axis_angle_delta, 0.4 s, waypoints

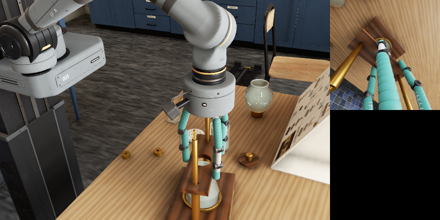R 610 -93 142, 0 -1 -100, 97 23 0, 81. Camera 835 -647 638, -43 74 -52, 88 48 -6

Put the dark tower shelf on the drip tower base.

position: 0.0 0.0 -0.1; rotation: 0.82 0.50 0.30 0.2; gripper: 10.1
